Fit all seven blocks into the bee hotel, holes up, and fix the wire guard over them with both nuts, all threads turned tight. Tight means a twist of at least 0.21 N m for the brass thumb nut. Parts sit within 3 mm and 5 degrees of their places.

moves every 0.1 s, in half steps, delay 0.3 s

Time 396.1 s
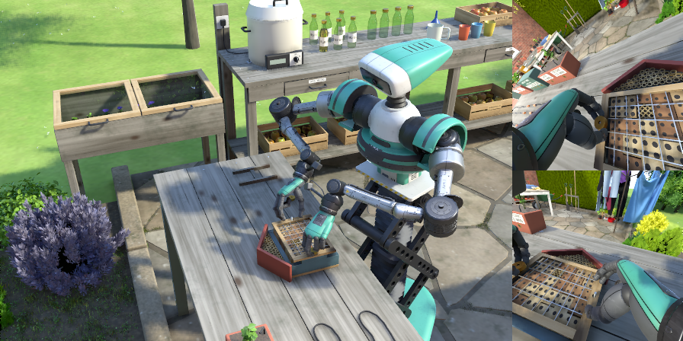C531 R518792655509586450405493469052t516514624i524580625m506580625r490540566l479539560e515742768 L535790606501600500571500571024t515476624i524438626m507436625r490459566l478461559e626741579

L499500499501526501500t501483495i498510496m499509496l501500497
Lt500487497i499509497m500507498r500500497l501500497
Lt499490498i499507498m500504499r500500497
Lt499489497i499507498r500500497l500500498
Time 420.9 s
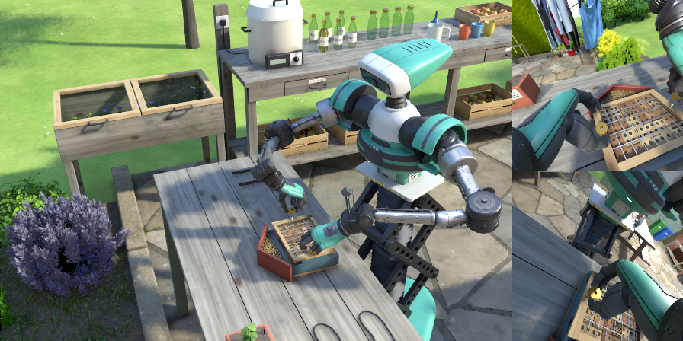C531 R519785656500600500596500526020t515527624i524561625m506562625r490543556l478542551e511745725 L536784606478587544594508532051t515486624i524420626m507420625r490460566l479461559e652736576

R500508500e496488502 L504534501
R500506500e496488502 L501528501
Re497494500 L501524501
L500518500
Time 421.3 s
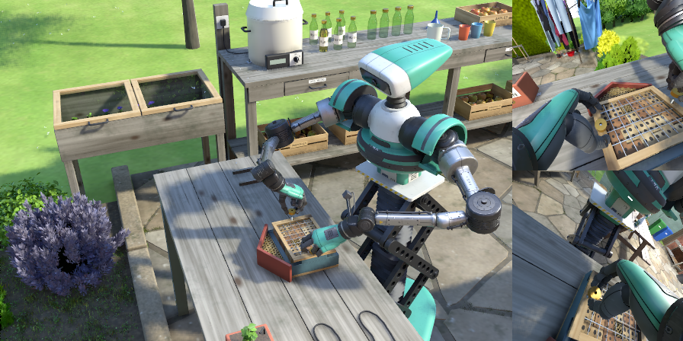C531 R519786655500600500596500526020t515527624i524561625m506562625r490543556l478542551e510744725 L536788607477587544595509531051t515486624i524420626m507420625r490460566l479461559e653737577

L500512500
L501514501
L500514503t497500500
R497500500 L500514503
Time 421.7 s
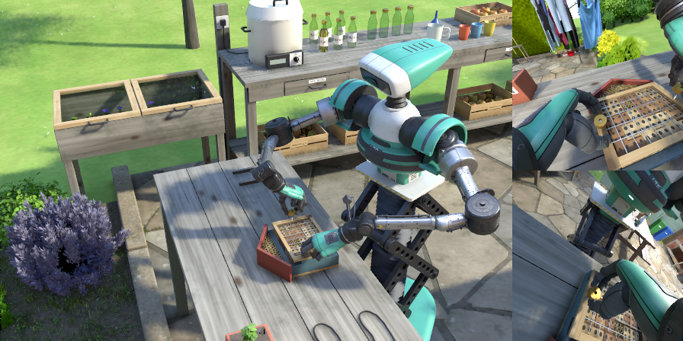C531 R519787655500600500597500526020t515527624i524561625m506562625r490543556l478542551e510743725 L536791606477587544595509531052t517487624i524420626m507420625r490460566l479461559e652738577

Lt496500500
Lt495500500
hold
hold
Lt494501500
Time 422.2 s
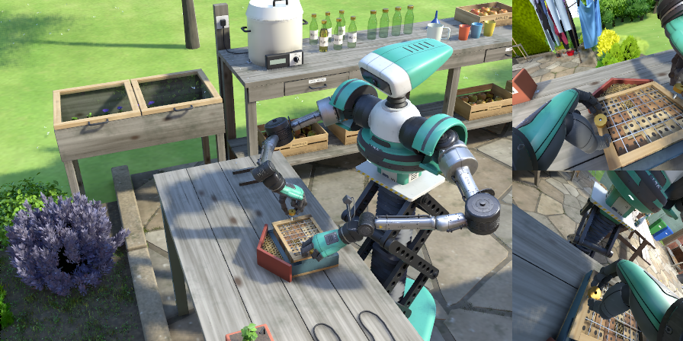C531 R519787656500600500597500526020t515527624i524561625m506562625r490543556l478542551e510743725 L536791606478587545595508531051t517486624i524420626m507420625r490460566l479461559e652738577

hold
R497500500
Lt493501501
hold
R499500499
R497502497 Lt493501500
R497506497t502514497e499494499
R497508497500504500500e495488503 Lt492501499
R496506499500516500500e494488513
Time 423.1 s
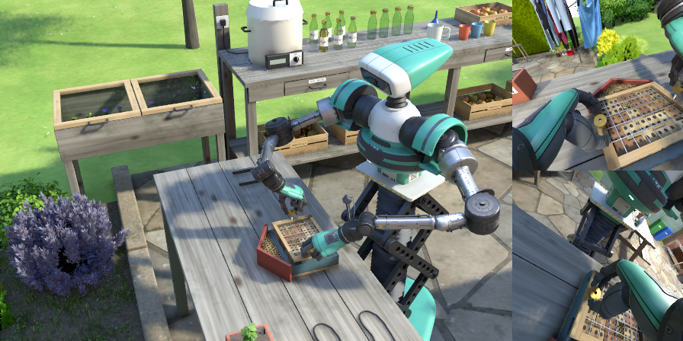C531 R519787656500600500597500526020t515527624i524561625m506562625r490543556l478542551e510743725 L536791606478587545595508531051t516486625i524420626m507420625r490460566l479461559e652738577

R496504499500524500500
R500500497500528500500
R501502499500528500500 Lt492501499
R503502500499528499500
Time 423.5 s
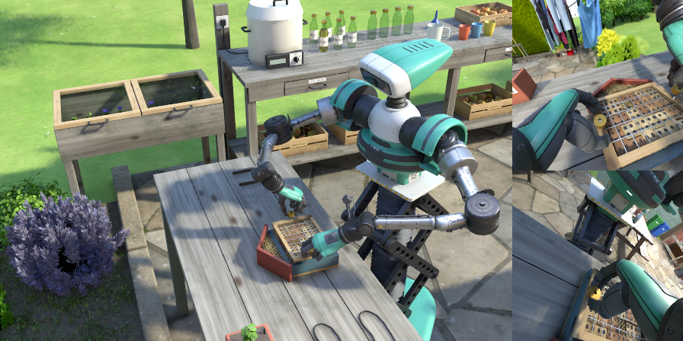C531 R518788655500600500599500517019t516527624i524561625m506562625r490543556l478542551e509742727 L536791607478587545595508531052t516487625i524420626m507420625r490460566l479461559e652738577

R500502503499528499500
R497502503500528500500
R496502499500528500500 Lt492501500
R497502497500528500500
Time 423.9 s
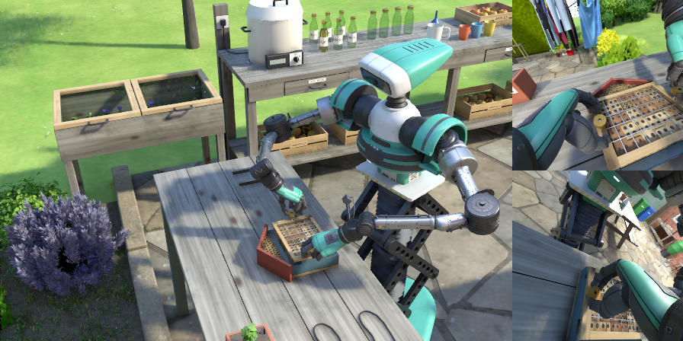C531 R519789656500600499600500497019t516527624i524561625m506562625r490543556l478542551e509743733 L536791607478587545595508531052t516487624i524420626m507420625r490460566l479461559e652738577

R497502497500526500500 Lt492501500
R500502497500526500500
R500504497499522499500 Lt491501500
hold
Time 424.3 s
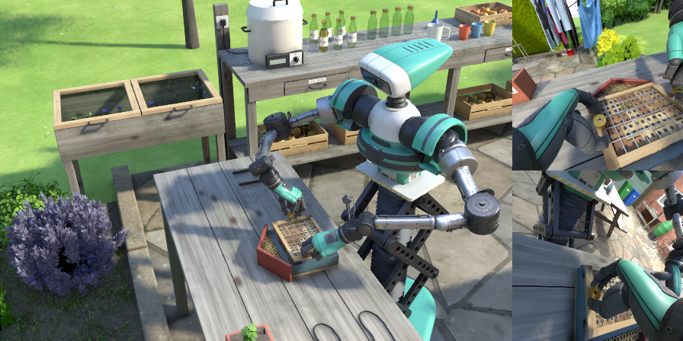C531 R518789656500600500597500477019t516527624i524561625m506562625r490543556l478542551e509744738 L536791607478587545595508531052t515487624i524420626m507420625r490460566l479461559e652738577

R499502499
hold
hold
hold
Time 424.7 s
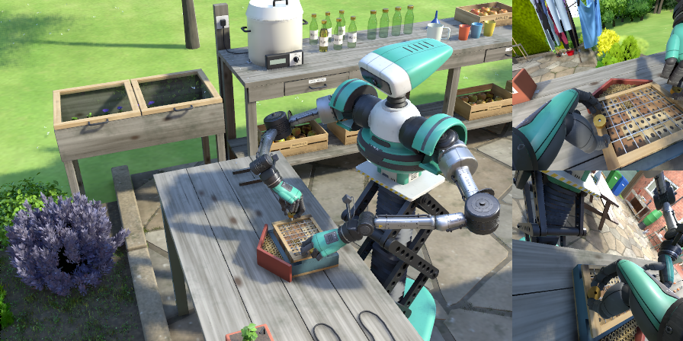C531 R518789655500600499595500468019t516527624i524561625m506562625r490543556l478542551e509744740 L536791607478587545595508531051t515486624i524420626m507420625r490460566l479461559e652738577

hold
R499502499
hold
hold
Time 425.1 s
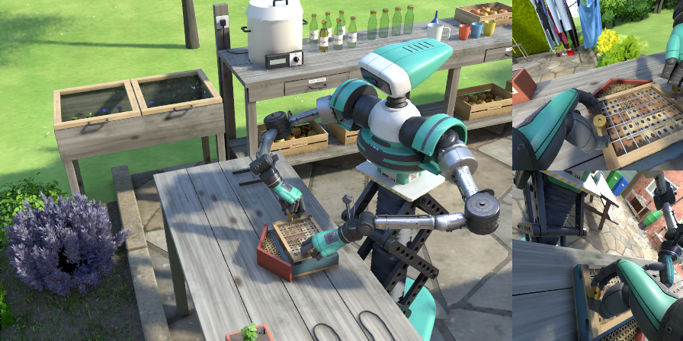C531 R518789655500600499595499468019t516527624i524561625m506562625r490543556l478542551e509744740 L536791607478587545595508531052t515486625i524420626m507420625r490460566l479461559e652738577

R499506499503512500500
R499510499503522500500
R499510499500528500500t500514496i499494499
R500506500499526499500
R499502501500518500500
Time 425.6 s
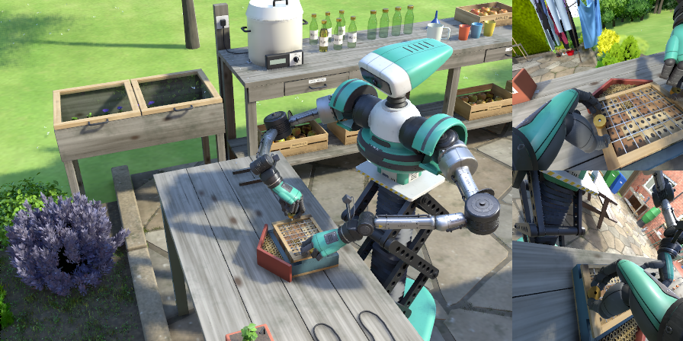C531 R518790655500600500592500461019t516527624i524561625m506562625r490543556l478542551e509745742 L536791607478587545595508531052t515487625i524420626m507420625r490460566l479461559e652738577

hold
Lt491502499
hold
R499502499
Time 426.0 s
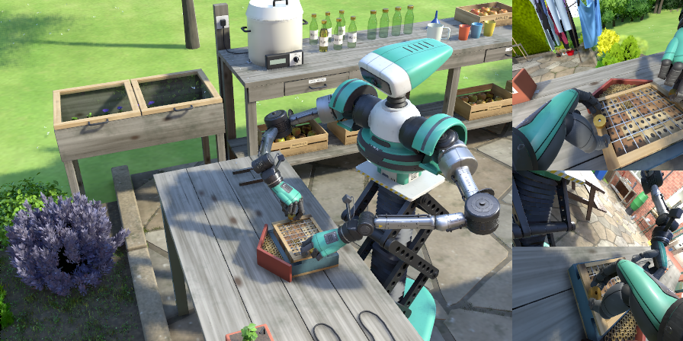C531 R519791655500600500586500449019t514528624i524561626m506563625r490543556l478542551e510745745 L536791607478587545595508531051t515486625i524420626m507420625r490460566l479461559e652738577

R499504499t503513496m500491496
R499506499
hold
R497506500
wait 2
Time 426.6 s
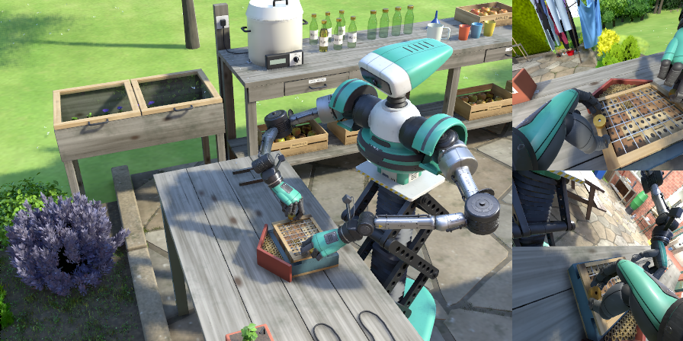C531 R519791655500600500586500449019t515527624i524561626m507563625r490543556l478542551e510745745 L536791607478587545595508532052t515487624i524420626m507420625r490460566l479461559e652738577

R499500499500520500500
R499498499500544500500
R499498499500574500500t503514497m499492497
R499498499500596500500
R497500497500606500500
R497500497499604499500
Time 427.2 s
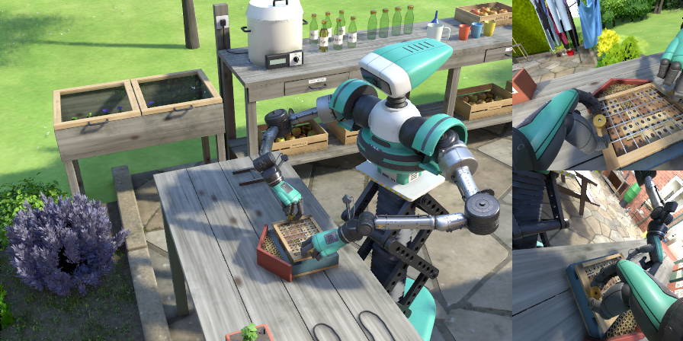C531 R519791655500600500574500433019t515527624i524561626m507563625r490543556l478542551e511745752 L536791607478587545595508532052t515487624i524420626m507420625r490460566l479461559e652738577

R497500497499604499500
R499500499500604500500 Lt491502500
R497500497500606500500
R497500497499608501500i498493497
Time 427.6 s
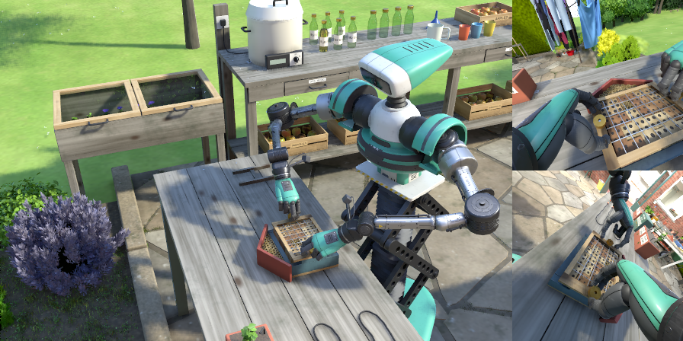C531 R518791655500600500510500401019t516528624i524561626m506563625r490543556l478542551e513743762 L536791607478587545595508532052t515487624i524420626m507420625r490460566l479461559e652738577

R497498497499610501500
R497498497500610500500
R497498497500608500500
R497498497501606501500e510542392
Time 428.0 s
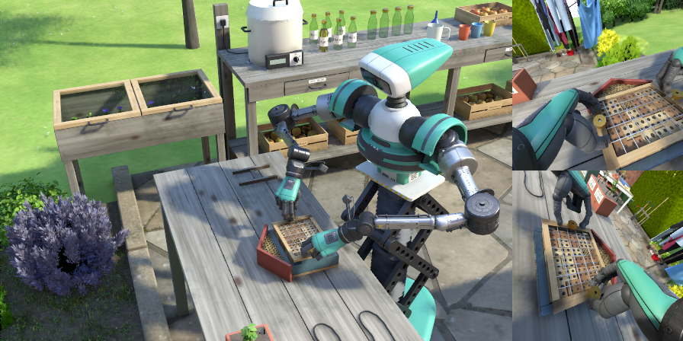C531 R518791655500600500440500420019t516528624i524561626m506562625r490543556l478542551e514750756 L536791607478587545595508531052t515487624i524420626m507420625r490460566l479461559e652738577

R500498497503590500500e502514403
R500498497503568500500e477452424
R499492499503540500500e469430454
R497488500e480450477
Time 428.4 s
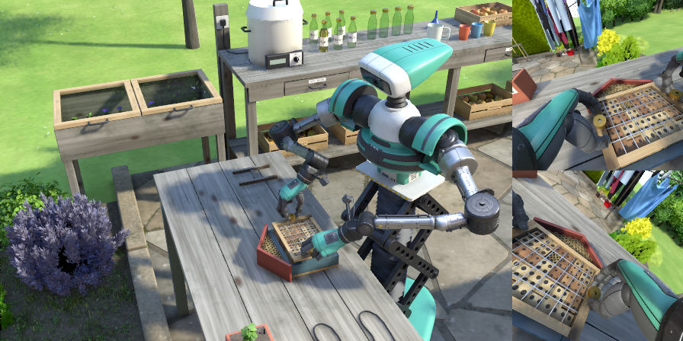C531 R518791655500600499401500483019t516527624i524561625m506562625r490543556l478542551e515758737 L536791607478587545595508531052t515487624i524420626m507420625r490460566l479461559e652738577

R499488499e492480491
R499490499
hold
Rt500514496i499495499m500493497 Lt491501499
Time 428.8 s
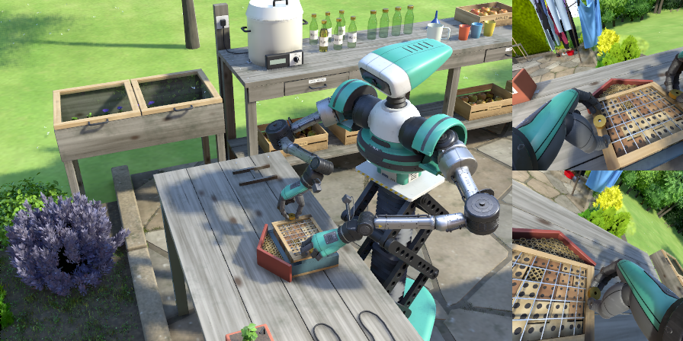C531 R518790655500600499400500508019t516527624i523561625m506562625r490543556l478542551e511748731 L536791607478587545595508532052t515487625i524420626m507420625r490460566l479461559e652738577

Rt499508498i500497500m500495499
R500508500t498504499i501500500m500497499r500499501l501499501
R499512501501498501500t498497500i501507501m500504500r500498504l501497503e497490503
R499514501503486500500t498492501i501514502m500509501r500499506l501498507e491476510
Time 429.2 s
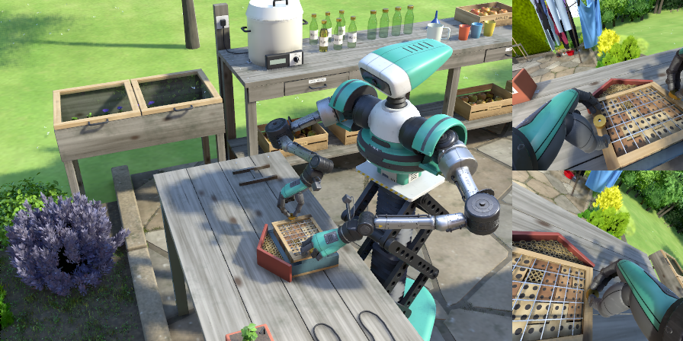C531 R518789655500600499400500508011t517533623i523556624m506561625r490543556l478542551e511748731 L536791607478587545595508532052t515487624i524420626m507420625r490460566l479461559e652738577

R499512501503470500500t498490501i500513501m500510501r500498508l500499504e489474528 Lt491502500
R499512501501440499500t497489501e489474557
R499512501501410499500t497487502l500500502e494476588
R501512501503392500500t496487502e501478605
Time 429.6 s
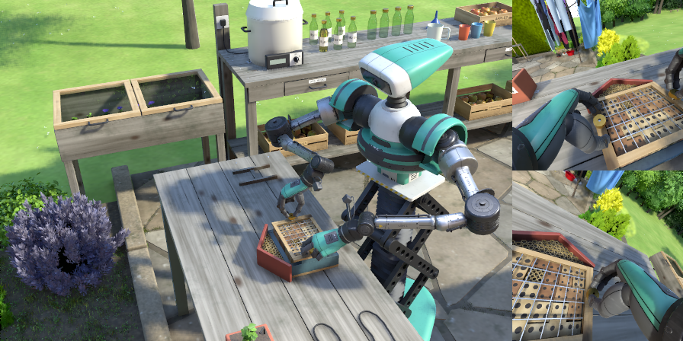C531 R518789655499600499400499502020t517531623i524566626m507567625r490541561l479539556e509744733 L536791607478587545595508532051t515486624i524420626m507420625r490460566l479461559e652738577

R503512503503388500500t496486502e508474606
R502512504501388499500t496486502l500500501e513470594
R500502500499390499500t500499501e512468574 Lt492503500
R500500500499396499500t501505500 Lt492502499
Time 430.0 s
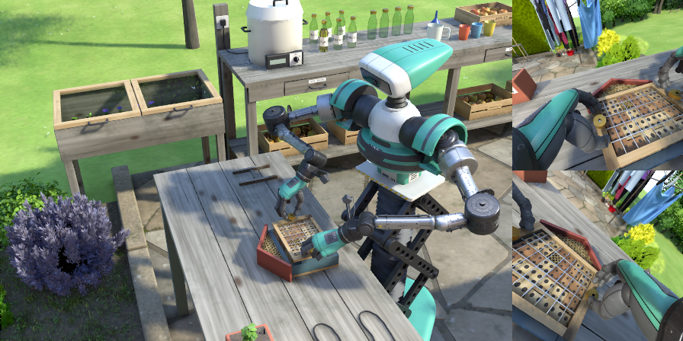C531 R518790655500600500418500442032t516524624i524570625m507571625r490540566l478540558e509738751 L536791607478587545595508532051t515486625i524420626m507420625r490460566l479461559e652738577

R499500499499402499500t501506500
R497500497499408499500 Lt492503499
R498498496499410499500
R500498497499408499500
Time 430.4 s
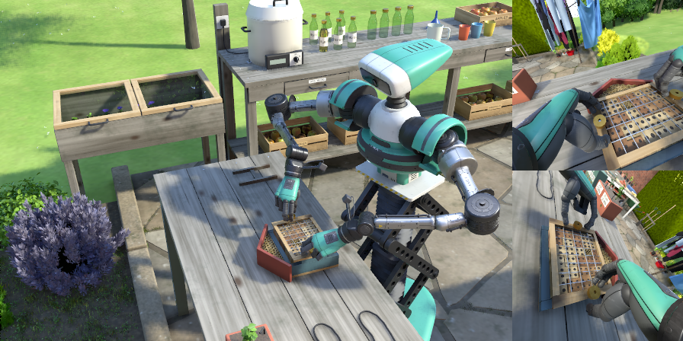C531 R518790655500600501480501402036t514520625i524571625m506571625r490540566l478539559e510733762 L536791607478587545595508531052t515486624i524420626m507420625r490460566l479461559e652738577

R501500499499402499500 Lt493502500
R501500499500394497500
R501500499501390499500e488512414
R500500497500388500500
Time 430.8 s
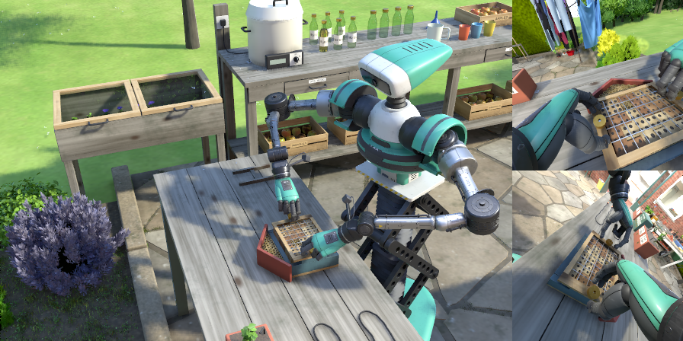C531 R518790655499600500544501410034t515522625i524571625m506571625r490540566l478539559e509734756 L536791607478587545595508532052t515487624i524420626m507420625r490460566l479461559e652738577

R499500499500388500500
R500502500501388499500e499490398
R499500499503408500500
R496500499501436501500
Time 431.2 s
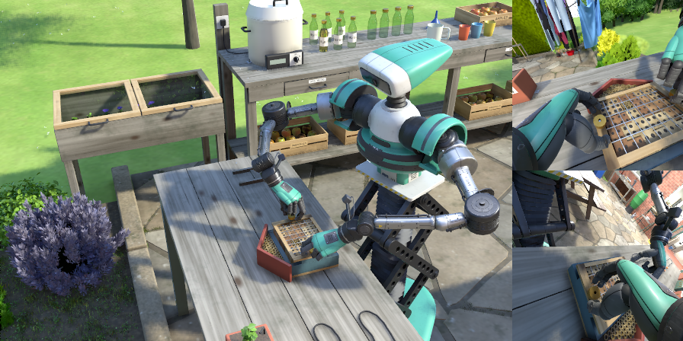C531 R518790655500600500594500467034t515522625i524571625m506571625r490540566l478539559e507737738 L536791607478587545595508532052t515487624i524420626m507420625r490460566l479461559e652738577

R497500500501466501500 Lt493502500
R497500500501486501500
hold
hold
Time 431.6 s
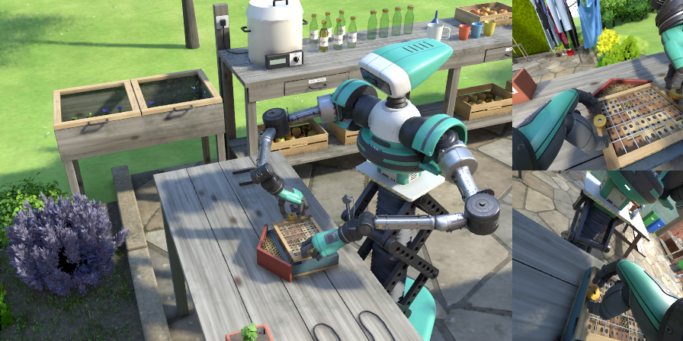C531 R518790655501600500597499524034t515522625i524571625m506571625r490540566l478539559e508735725 L536791607478587545595508531052t516487624i524420626m507420625r490460566l479461559e652738577

R499504499t500505500i500497500m500496500
Rt500506500i500496500m500495500
R500504500t500506500i500496500m500495500
Rt500506500i500496500m500495500
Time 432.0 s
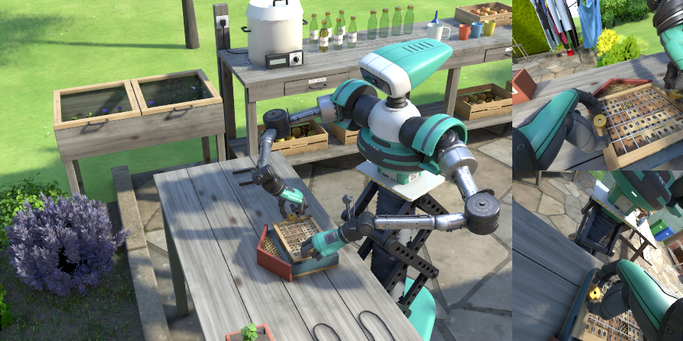C531 R518790655500600500596500527033t515522625i524570625m506571625r490540566l478539559e508735724 L536791607478587545595508531052t516487625i524420626m507420625r490460566l479461559e652738577

Rt500501499i500496500m500495500
R499502499500502500500i500496500m500499500
R499502499500516500500t501503499i501500500m500499499
R497500500500536500500t501509499i500499500m500497499e495498530
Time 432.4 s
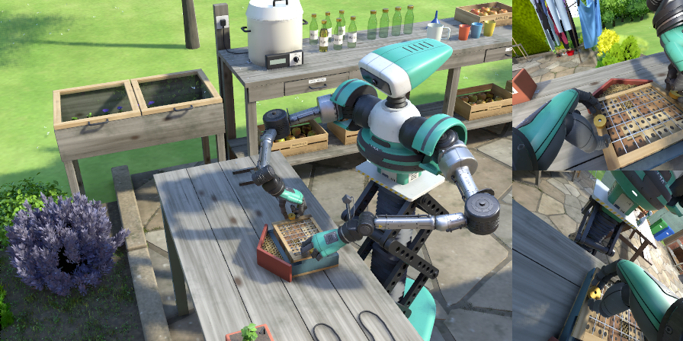C531 R518791655500600500596500527023t515527625i524565625m507565626r490540566l478539559e508735724 L536791607478587545595508531052t516487625i524420626m507420625r490460566l479461559e652738577

R499500499500568500500t501513498i499497499m500494498r500500498l501500498
R499502499500594500500t502512498i499496499r500500497 Lt493503499
R500502500499608499500t503511497i499495498r500500497l501501497e498496599
R500502500497612500500t503512497m499494498r500500497
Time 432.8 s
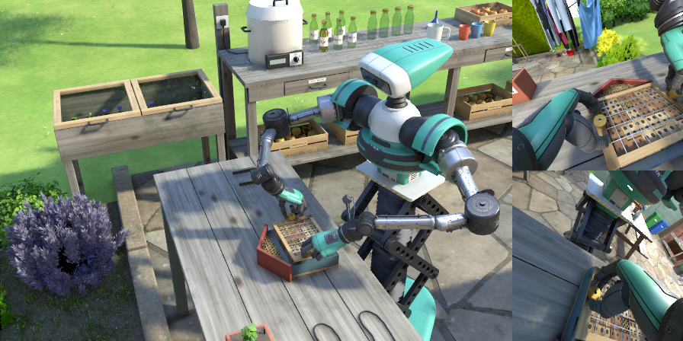C531 R518791655500600500600500509021t514528625i524564626m507564626r490540566l478539559e507735731 L536791607478587545595508531052t516487625i524420626m507420625r490460566l479461559e652738577

R499502499500614500500t503513497r500500497l500500498
R499502499500612500500i499494499r500500497l500500498
R499502499497604500500r500500497l500500498 Lt493502500
R499502499497596500500r500501497l500501498
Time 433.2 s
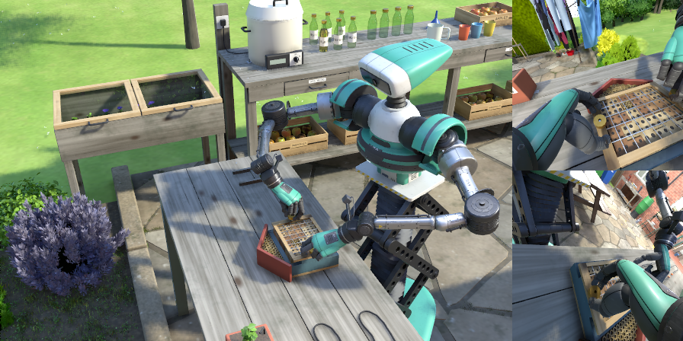C531 R518791655499600500578501438020t514529625i524564625m506564625r490540562l479540556e507734750 L536791607478587545595508531052t516487624i524420626m507420625r490460566l479461559e652738577

R499502499500592500500
R499502499500590500500r500501498l500501498
R499502499499590501500
R497502497499598501500
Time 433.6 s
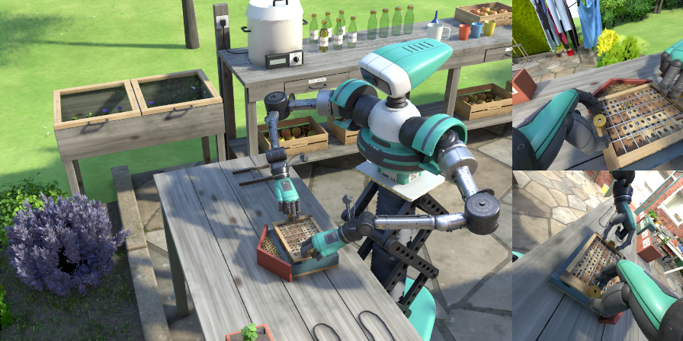C531 R518791655500600500517500402019t515529625i524564626m506563625r490540558l478541553e510731761 L536791607478587545595508531052t516487624i524420626m507420625r490460566l479461559e652738577

R496502496499606501500r499502499
R496502496499610501500e487530430 Lt493502501
R494502498500612500500
R496500499500612500500
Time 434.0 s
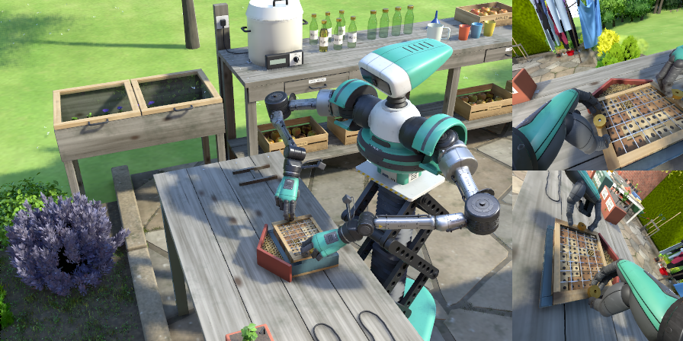C531 R518791655500600500453500412019t515529625i524564626m506563625r490541557l478542551e509735758 L536791607478587544595508531052t516487624i524420626m507420625r490460566l479461559e652738577

R496500499501610501500e502536392
R496500499501588501500e504520410
R497500497504560501500e500498436 Lt493503499
R496500499503530500500
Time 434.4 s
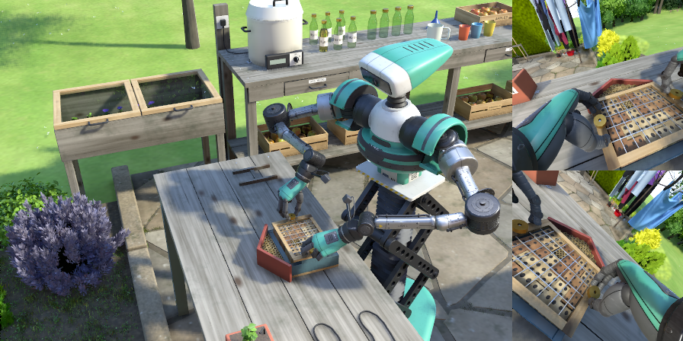C531 R518791655501600499404500471019t515529625i524564626m506562625r490542556l478542551e508742739 L536791607478587544595508531051t516486625i524420626m507420625r490460566l479461559e652738577

R496500499503512500500
hold
hold
Rt502511497i499496498m500497498e497488497
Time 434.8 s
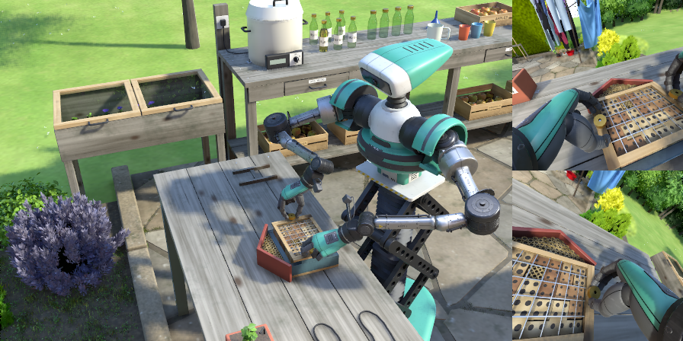C531 R518791655500600499400500507019t514528625i524563625m506562625r490542556l478542551e509742731 L536791607478587545595508531052t516486624i524420626m507420625r490460566l479461559e652738577

R496498499501496501500t501504499i500498499m500499499e493478499
R496498499501482501500t500499500i500501500m500501500e491470510
R497498500503464500500t500499500
R497498500501434499500t500499500i500502500m500502500
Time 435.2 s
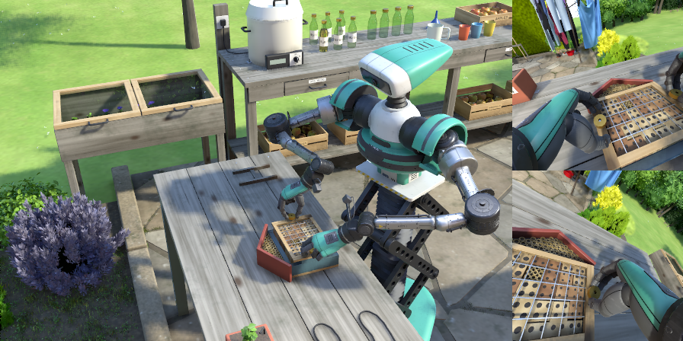C531 R518791655500600499400500508020t514528625i524564625m506563625r490542556l478542551e508740730 L536791607478587545595508531052t516487624i524420626m507420625r490460566l479461559e652738577

R499500499501408499500t500499500i500503500m500503500
R499500499501392499500t500496499i500505500m500505500r500500501l500500501
R497502500501388499500t500495499i500505500m500506500r500500503l501498503
R497502500500388500500t501497499r500499503l500499503
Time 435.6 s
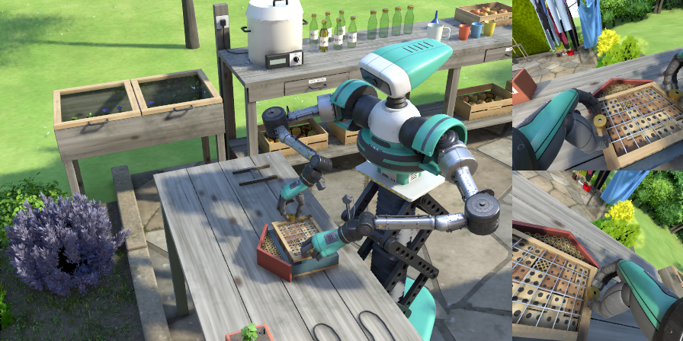C531 R518790655500600499403500474025t514525625i524565625m506564625r490542556l478542551e507735741 L536791607478587545595508531052t516487624i524420626m507420625r490460566l479461559e652738577

R500502500500390500500t501500500r500498506l501498505e514472566
R500500500501398499500
R499498499500408497500r500500504l501499504
R497500497500414497500t500501500r500500502
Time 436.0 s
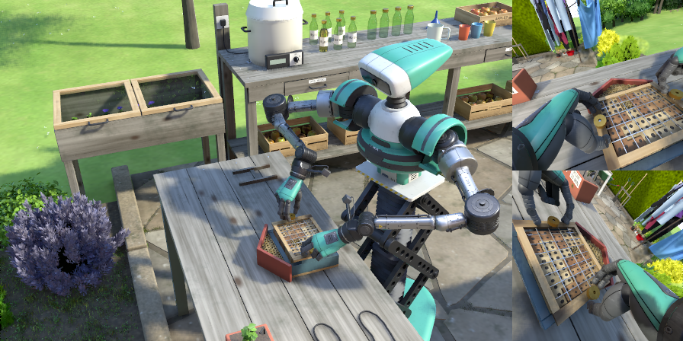C531 R518791655500600501450500413034t515521624i524571625m506571625r490542559l478540554e509730759 L536791607478587545595508531052t516487624i524420626m507420625r490460566l479461559e652738577

R497500497499414499500r500500502
R500498497499412499500l500500501
R501500499500406497500r500500501
R500500497500396497500
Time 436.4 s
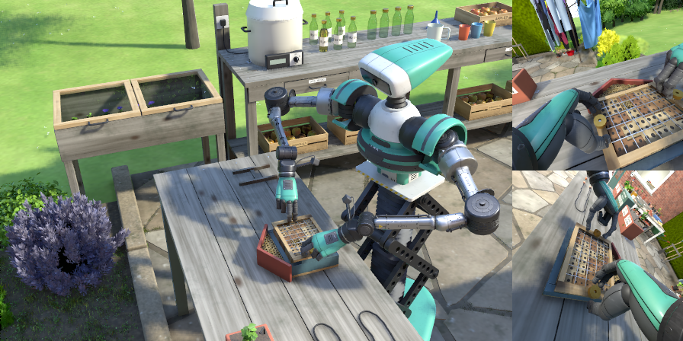C531 R518791655499600501514501401033t515522624i524571625m506571625r490541564l479539559e509728760 L536791607478587545595508531052t516487624i524420626m507420625r490460566l479461559e652738577

R500500497500388497500e486514416
R500498497500386497500
R499498499500388500500
R500500500501390501500e502498398
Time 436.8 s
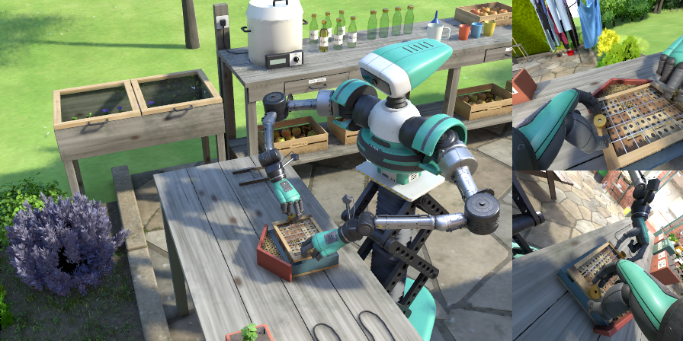C531 R518791655500600500574500432033t515523624i524571625m506571625r490541566l478539560e507731747 L536791607478587544595508531052t516487624i524420626m507420625r490460566l479461559e652738577

R499500501501408501500e504486413
R497500500501436501500
R497502500501464501500
Lt493502500
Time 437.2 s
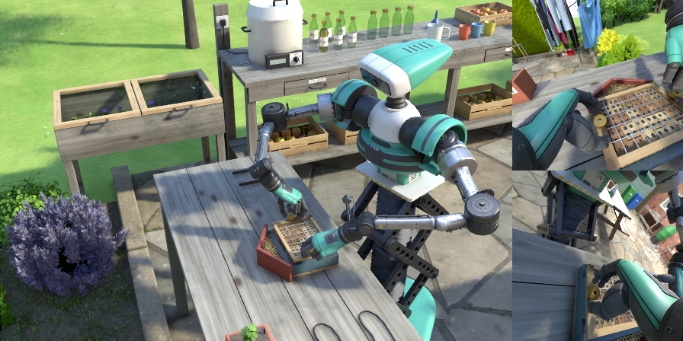C531 R519790655501600499600500505033t515523624i524571625m506571625r490541566l478539560e507731728 L536791607478587545595508531052t516487624i524420626m507420625r490460566l479461559e652738577

hold
hold
R499502499t500501500i500499500m500499500
R497504497t500505500i500496500m500495500
